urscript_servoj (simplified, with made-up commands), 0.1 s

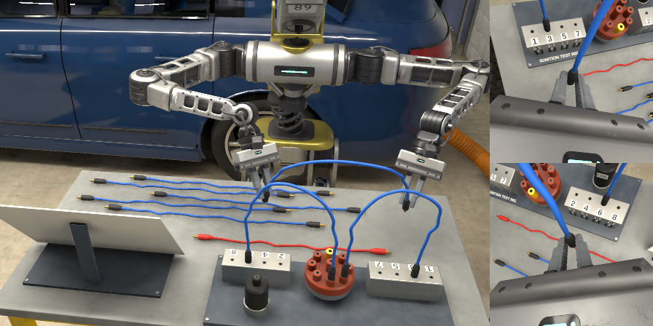R joints 94 39 -97 118 64 -63 54, 467 -53 187, 48 30 -83, 54 -84 0, 15. L joints 97 84 -101 121 81 -52 14, 449 309 179, 52 -26 -82, -43 -90 1, 15. Torso joints 464. Base. Camera 1454 17 970, -81 -10 -57, -12 99 0
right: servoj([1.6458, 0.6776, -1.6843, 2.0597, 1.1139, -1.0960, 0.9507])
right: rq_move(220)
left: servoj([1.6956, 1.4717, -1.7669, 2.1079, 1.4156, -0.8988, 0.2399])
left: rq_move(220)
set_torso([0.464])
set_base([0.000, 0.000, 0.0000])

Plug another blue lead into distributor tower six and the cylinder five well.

right: servoj([1.5754, 0.6112, -1.6741, 1.9923, 0.8968, -1.0042, 1.0394])
right: rq_move(255)
left: servoj([1.6349, 1.4866, -1.7862, 2.0615, 1.3646, -0.6707, 0.2166])
left: rq_move(255)
set_base([0.000, 0.000, 0.0001])
